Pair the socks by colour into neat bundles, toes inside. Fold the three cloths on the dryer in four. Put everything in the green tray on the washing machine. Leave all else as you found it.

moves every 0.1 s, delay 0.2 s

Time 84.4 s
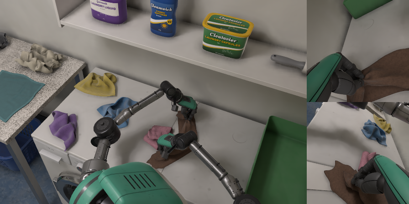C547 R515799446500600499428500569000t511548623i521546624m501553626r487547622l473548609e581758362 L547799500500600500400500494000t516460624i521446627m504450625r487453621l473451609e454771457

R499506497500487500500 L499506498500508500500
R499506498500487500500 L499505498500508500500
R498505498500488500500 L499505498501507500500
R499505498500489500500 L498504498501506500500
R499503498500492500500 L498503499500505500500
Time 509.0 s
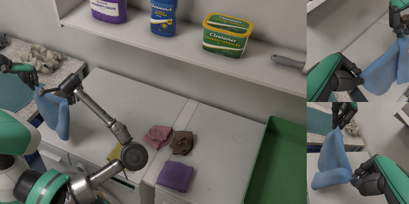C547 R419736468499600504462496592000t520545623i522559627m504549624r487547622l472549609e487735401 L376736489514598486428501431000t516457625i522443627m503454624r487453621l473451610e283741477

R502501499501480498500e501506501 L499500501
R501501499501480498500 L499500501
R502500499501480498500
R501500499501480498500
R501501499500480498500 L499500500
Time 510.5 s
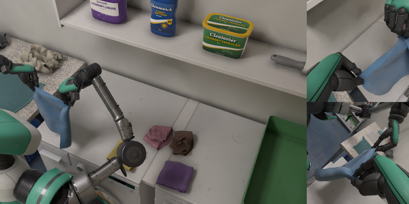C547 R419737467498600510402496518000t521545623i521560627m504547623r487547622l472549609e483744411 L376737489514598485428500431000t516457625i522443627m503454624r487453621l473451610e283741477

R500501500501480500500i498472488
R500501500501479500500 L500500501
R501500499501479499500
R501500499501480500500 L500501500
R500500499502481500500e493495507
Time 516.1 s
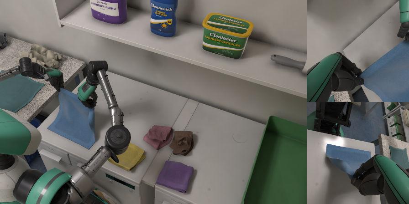C547 R434771496519595524414528457000t522546622i520561627m505545622r487547622l472549609e470743425 L391768519504600496442499418000t516457625i522444627m503455624r487453621l473451610e295748484

R508521515502505496500 L508521517502498502500
R507522514502506496500e497504503 L508522516502498502500
R507523513502506496500e498504502 L507522515502498502500
R506522512502506497500 L506523514501498501500
R506522511501505497500 L506523514501498500500
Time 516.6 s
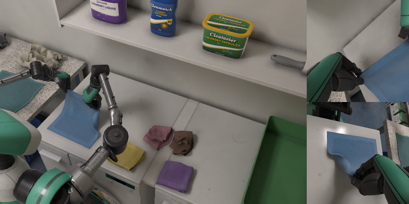C547 R438782505527593525413535466000t522546622i520561627m505545622r487547621l472549609e467747427 L396780528500600499446499416000t516457625i522444627m503455624r487453621l473451610e302752487

R506522510501505497500 L505525513e505506501
R506522510501505497500 L505526512500499500500
R505520510501505498500 L504525512500499500500
R505520509500504498500 L505525513500499500500
R505517508500503498500 L505521513
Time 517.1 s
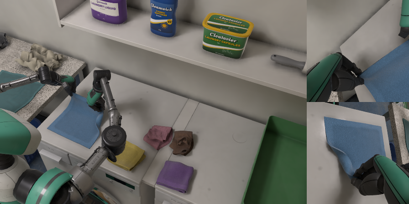C547 R440792510533591524412539473000t521546622i521561627m505545622r487547621l472549609e465749429 L399791533500600499447499415000t516457625i522444627m503455624r487453621l473451610e304755487

R505514507501503498500 L505518512
R503510505501503499500 L503512510
R502507503 L502508508
L501504505
hold
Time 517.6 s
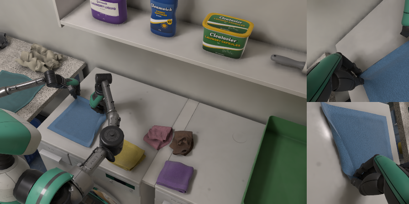C547 R442799513536590523411541478000t521546622i521561627m505545622r487547621l472549609e463753431 L401800539500600499447499415000t516457625i522444627m503455624r487453621l473451610e308759488

hold
hold
R504500500t498526484i499475489m500500499r500502500l500502501
R506500500t496507495i500489495m500511502r499512501l498510501
R509500500499501499500t494483501i500506498m499523504r499521501l499520501
R512500500499502499500t493474503i500512499m500521504r500522500l500518500
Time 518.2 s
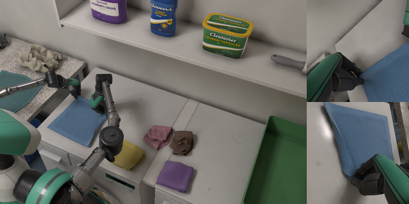C547 R442800513536590523411541478000t522546622i521561627m504546621r487549621l472551610e462753431 L402801539500600499447499415000t516457625i522444627m503455624r487453621l473451610e309759488

R515500501499503500500t493472502i500511498m500519503l501512499
R516499502499504501500t498486501i500508499m500518501r501507499l501507499
R517500503498505502500t500496500i500504499m500515501l501506499
R518500503498505502500t501501500m500511501
R518500502498506502500i500497499m501506501
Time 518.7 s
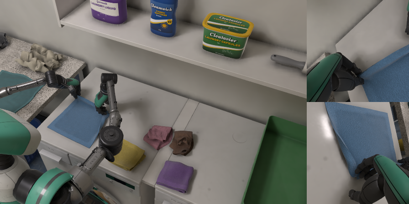C547 R448800514536591520410540481041t514519624i521577625m504574624r487573621l472573610e462753431 L402801539500600500448499415000t516457625i522444627m503455624r487453621l473451610e309759488

R518499502499506502500t500501500m501502501
R516497500499507503500i499496500m501498501
R512494499499508503500i500497501m500496501
R510490497498510504500i500498501m500493500
R509487496498511504500m500494499
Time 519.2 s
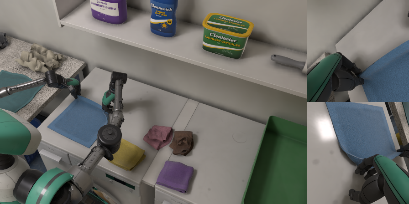C547 R457799514533593513406534492041t515521624i521574625m504580626r488574621l473576609e460752432 L402801540500600499448499415000t516457625i522444627m503455624r487453621l473451610e309759488

R508484495498512505500m500495499
R507483496499513505500 L500500499
R504484497499513505500
R502486497499513505500
R499488497499513505500e511496492
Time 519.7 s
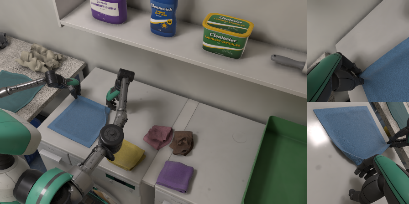C547 R461793513528596505404527509037t515521624i521573625m504573625r488574621l473576609e462750431 L402801540500600499448499415000t516457625i522444627m503455624r487453621l473451610e309759488

R499490496500513505500
R498490495500512505500
R497490494500512505500
R496491492500513505500
R495492492501513505500
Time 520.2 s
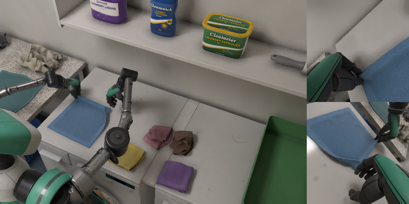C547 R460787510519598498407518532037t515521624i521573625m504573625r488574621l473576609e470749425 L402801539500600499448499415000t516457625i522444627m503455624r487453621l473451610e308760488

R495493492501512504500
R495494493501510503500
R495496494501508503500
R496497496501505502500
R498499498500503501500
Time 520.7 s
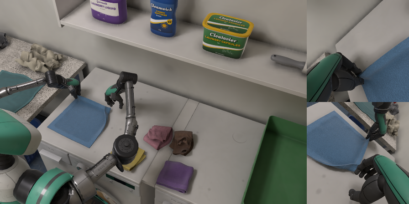C547 R457784507513599497413513549037t515521624i521573625m504573625r488574621l473576609e476751419 L402801539500600499448499415000t516457625i522444627m503455624r487453621l473451610e308760488

hold
hold
hold
R497500501500500501500
R494500503501500502500
R489501506501500502500
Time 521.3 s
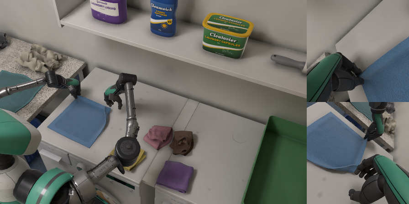C547 R457783506511599497415511552037t515521624i521573625m504573625r488574621l473576609e478751417 L402801540500600499448499415000t516457625i522444627m503455624r487453621l473451610e308760488

R486502509501500503500
R483503511501500504500
R481504511501500504500e492501508
R480506511501500504500e492501508
R481507511502500504500
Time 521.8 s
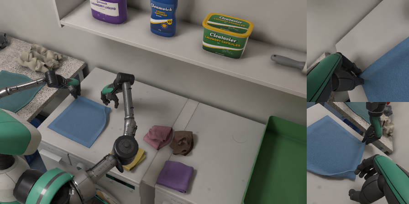C547 R450785510506600498415506552037t515521624i521573625m504573625r488574621l473576609e475753421 L402801540500600499448499415000t516457625i522444627m503455624r487453621l473451610e308760488

R481508511
R481507512502500503500
R479509512
R479510512501500502500
R479511512501500502500
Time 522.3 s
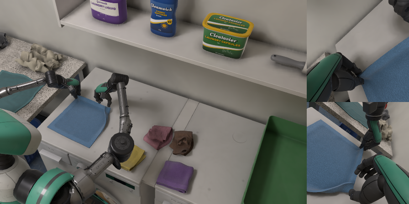C547 R441788515501600500415500552037t515521624i521573625m504573625r488574621l473576609e471754424 L402801539500600499448499415000t516457625i522444627m503455624r487453621l473451610e308760488

R481513511
R487516508501500501500
R493517506
R499520503501500501500
R503522500
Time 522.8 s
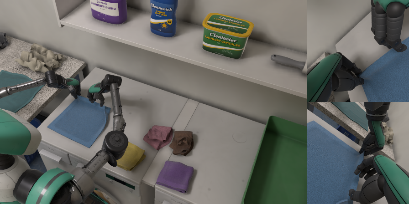C547 R431794521498600501415497552037t515521624i521573625m504573625r488574621l473576609e465758429 L402801540500600499448499415000t516457625i522444627m503455624r487453621l473451610e308760488

R510517497
R516509494e510502493
R521503491e513499490
R523501489
R523500488
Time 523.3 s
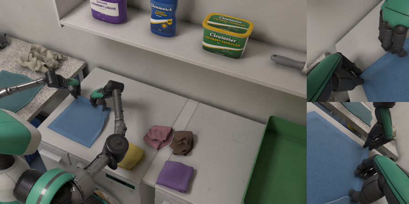C547 R434803521497600502415496552037t515521624i521573625m504573625r488574621l473576609e466762427 L402801540500600499448499415000t516457625i522444627m503455624r487453621l473451610e308760488

R522500488
R522500489
R522500489
R522500488
R523499488
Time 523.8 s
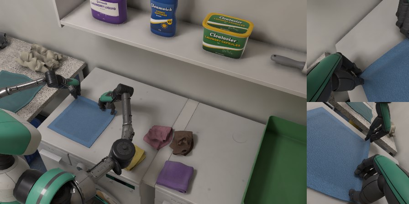C547 R445803515497600502415496552037t515521624i521573625m504573625r488574621l473576609e473762422 L402801539500600499448499415000t516457625i522444627m503455624r487453621l473451610e308760488

R523499488500501500500
R522498487500502500500
R518497488500504500500
R513495489500506500500e513496484
R507488488500511500500
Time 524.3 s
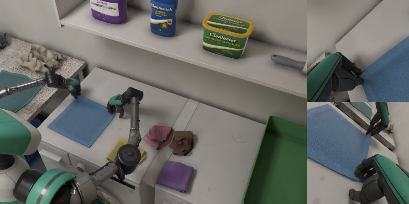C547 R458803509497600502416496554037t515521624i521573625m504573625r488574621l473576609e480763414 L402801540500600499448499415000t516457625i522444627m503455624r487453621l473451610e308760488

R502481486500515500500
R498478485500518500500
R495479485500519500500
R493481487500518500500
R491484489500517501500
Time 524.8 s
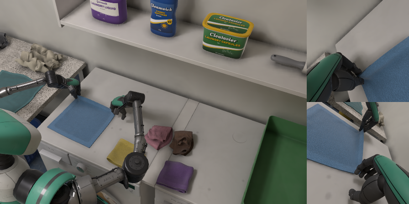C547 R460797503497600503428496569037t515521624i521573625m504573625r488574621l473576609e487761405 L402801539500600499448499415000t516457625i522444627m503455624r487453621l473451610e308759488

R489485491500517501500
R488486491500517500500
R488488493500516500500
R488490494500514500500e503490494
R490494496500510500500
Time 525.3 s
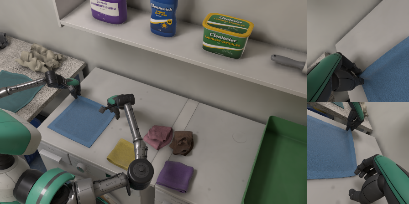C547 R456789498498600504452496588037t515521624i521573625m504573625r488574621l473576609e491757396 L402801539500600499448499415000t516457625i522444627m503455624r487453621l473451610e308759488

R492496498500507500500
R496498499
hold
hold
hold
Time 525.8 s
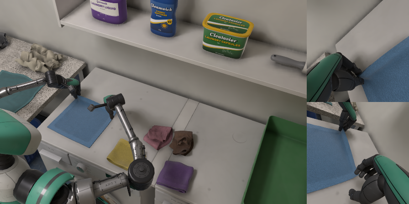C547 R451786496499600505468495594037t515521624i521573625m504573625r488574621l473576609e492754394 L402801539500600499448499415000t516457625i522444627m503455624r487453621l473451610e308760488

R498500499499502501500t500502500i500499500r500498500l500498500 L501500502500499500500t504465480i497525489m502505496r500498501l499498500
R497500499499504501500t501510498i500495499m500497499 L502501504t501486492i498509495m501494499r500491501l498490501
R496501498499507500500t500503500i500498500m500499500 L503500506t499512498i499490499m499479502r499481501l498478501
R495502498500510500500t501510498i500494499m500497499 L504498507501500500500t499521500i499486499m500480502r500480500l500479500
R494503497500512500500t499495501i500502501m500500501 L503493507t499525500i499485498m501483501
R493503497500513500500 L502489504t499514501i500492499m501489500r501492499l502494499
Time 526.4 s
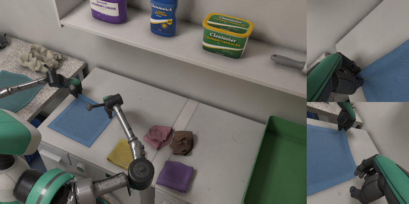C547 R450786495499600503474496597029t516526623i521570625m504571625r488572621l473574609e492754394 L403802541500600499448499414005t516460623i521439626m503442625r487439622l471436611e310760489

R493503497500514500500 L500482499t500504500m501494500e500490501
R492504497500514500500i500501500 L499478495501500499500i500501500r500498500
R492505496500514500500 L497479492
R492504497500514500500 L497485489501500499500t500499500m500501500
R492505497500514500500 L495492485501499499500
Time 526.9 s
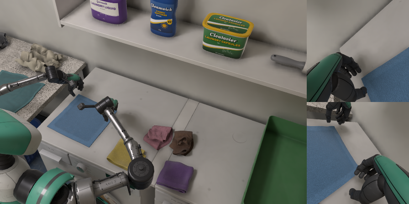C547 R447788494499600504498496600034t515522624i521571626m504571626r488572621l473574609e492753395 L403794542500600501448501414035t515479624i521428625m504428625r488428621l473426610e311757489

R491506497500514500500e496497508 L493496480
R492507497500514500500e496497509 L490499475501499500500
R491505498500513500500 L490498473
R492507498499512500500 L489501472
R493506499500512500500 L491499475500500500500
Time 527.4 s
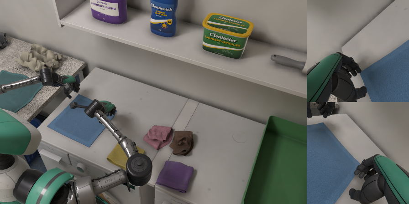C547 R442792492500600504524496597034t515522624i521571626m504571626r488572621l473574609e490753399 L399791531502600503450504414034t515478624i521429625m504429625r488428622l473426610e303756487

R494508498500511500500 L491504477
R494509498500510500500 L492508479
R495508498500508500500 L493512482
R496507499500506500500 L494513485500500500500e491501496
R498505499500505500500 L495512489
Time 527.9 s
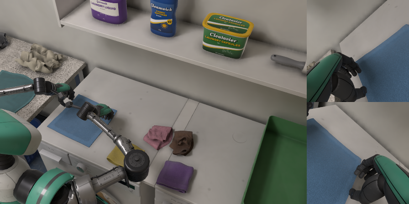C547 R440795491501600504541496591034t515522624i521571626m504571626r488572621l473574609e488754403 L395793520502600504450504414034t515478624i521429625m504429625r488428622l473426610e298757485

R498504500 L497509492
hold
R500501500 L500501498
hold
hold
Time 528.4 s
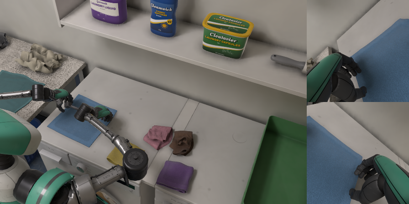C547 R439797491501600504546496589034t515522624i521571626m504571626r488572621l473574609e487755405 L394797516502600504450504414034t515478624i521429625m504429625r488428622l473426610e294758484

hold
R499501500500501499500 L499501501
R499503500 L499504501
R499506501 L499506501
R499508501 L499508501
R499509501 L499508502
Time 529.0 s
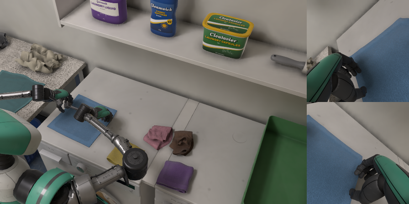C547 R438799491502600504546496589034t515522624i521571626m504571626r488572621l473574609e486755406 L393799517502600504450504414034t515478624i521429625m504429625r488428622l473426610e294758484

R499508501 L499508502
R500507501500500499500 L500507501
R500505500 L500505500
L500502500
hold
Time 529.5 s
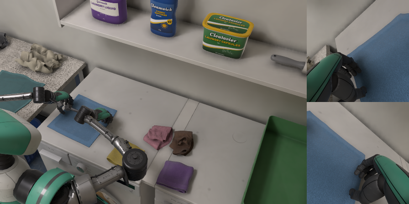C547 R438803492502600504546496589034t515522624i521571626m504571626r488572621l473574609e486757407 L393803517502600504450504414034t515478624i521429625m504429625r488428622l473426610e294760483

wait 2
R500500500 L500500500
R500503500 L500503500
R500507500 L500506500
R500508500 L500508500
R500508500 L500507500
L500507500
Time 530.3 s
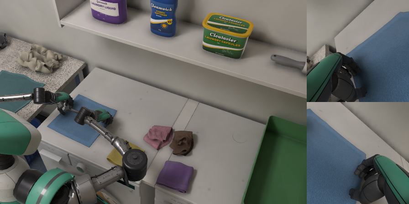C547 R438804492502600504546496589034t514522624i521571626m504571626r488572621l473574609e486758407 L393804517502600504450504414034t515478624i521429625m504429625r488428622l473426610e294760483

R500506500t501500501
R500506501499500500500t501499501
R501505501m500501500 L500506501m499500501
Rt502498501 L500505501t501501501
Li501500501
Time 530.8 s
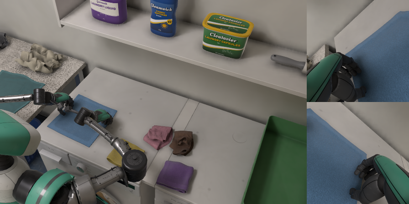C547 R438804492502600504546496589033t514523624i521572626m504571626r488572621l473574609e486758407 L393804517502600504450504414033t515477624i521429625m504429625r488428622l473426610e294760483

Lt501502501m500499500
R500505500t502498500m499500499
Rt502497500
hold
R500504501m500500501
hold
Rt502497501 Li499499499m500499500
Rt501503501i500494500m501495500r500496500l500495500 Lt501496500i499507499m500505500r500505500l500503500
L500505500t501495500i500506500
R500505500t500504500i500494500m500494500r500496500l500495500 Li500504500m500505500r500505500l500504500
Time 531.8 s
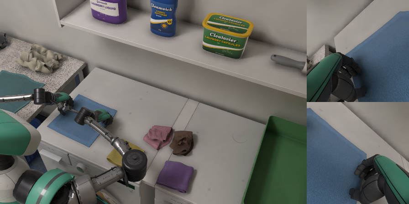C547 R438804492502600503546496589033t515523624i521572626m503571625r488572621l473574609e486758407 L393804517502600504450504414033t515477624i521429626m504429625r488428622l473426610e294760483

Rt501506500i500494500m500495500r500496500l500495500 L500505501t500495500i500505500m500505500r500505500l500504500
R501505501t501506500i500494500m500495500r500496500l500495500 Lt500495500i500505500m500505500r500505500l500504500
Rt501506500i500494500m500495500r500496500l500495500 Li500505500m500505500r500505500l500505500
Rt501506500i500493500m500495500r500496500l500495500 Lt501495500i500505500m500505500r500505500l500505500
Rt500506500i500493500m500495500r500496500l500495500 Lt501495500i500506500m500505500r500505500l500506500
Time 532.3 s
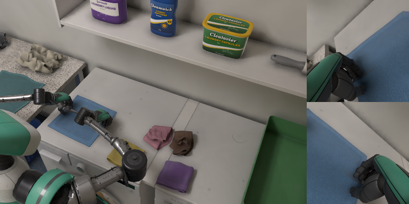C547 R438804492502600503546496589019t514528625i521562626m504562625r488565621l473565609e486758407 L393804517502600504450504414019t514472624i521438626m504437625r488437622l473432610e294761483

Rt500506500i500493500m500495500r500496500l500495500 Lt501495500i500506500m500505500r500505500l500506500
Rt500507500i500492499m500495500r500496500l500495500 Lt500495500i500506500m500505500r500505500l500506500
Rt501507499i500492498m500495500r500496500l500495500 Lt500495500i500506500m500505500r500505500l500506499
Rt501508499i500493498m500495500r500496500l500495500 Lt500495500i500507499m500505500r500506500l500506499
Rt501503499m500494500r500495500l500495500 Lt500493500i500507498m500505500r500506500l500506500
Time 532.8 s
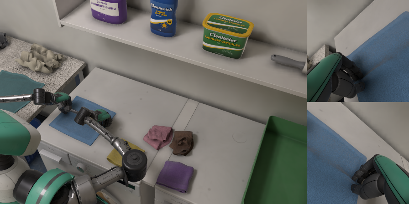C547 R438804492502600503546496589005t514534625i521553626m504555626r488559621l473558609e486758407 L393804517502600504450505414007t515466625i521445626m504444625r487444622l473441610e294761483

Ri499497499m500494499r500495500l500495500 Lt500497499i500506498m500506500r500506500
Rt502518494i498490496m500495497r500492500l500496500 Li500503499m500507499l500505500
R500504500t504533486i498483492m501493495 Lt502480493i499510496m501506497
Rt506544477i497478488m501490493 Lt504465486i498517493m501507495
R501505501i498477489 Lt506455477i497523489m502510493
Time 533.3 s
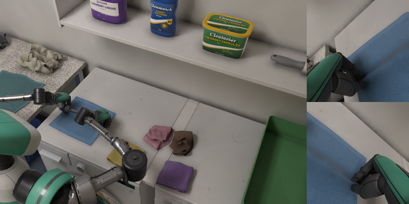C547 R438804492502600504546496589001t514534625i521550625m504550626r487551622l472550609e486758407 L393804517502600504450505414003t515467626i522449626m503449626r487453622l473449609e294760483

hold
Rt506540478
Rm502490495
hold
R500505500 Lm496512494
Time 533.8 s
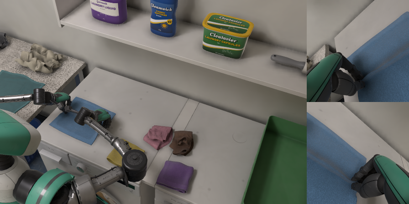C547 R438804492502600504546496589000t515537625i522550626m503550625r488547621l473549609e486758407 L393804517502600504450505414000t516464625i521450626m509448626r487453622l473451609e294760483

Rt506541478
hold
hold
hold
hold
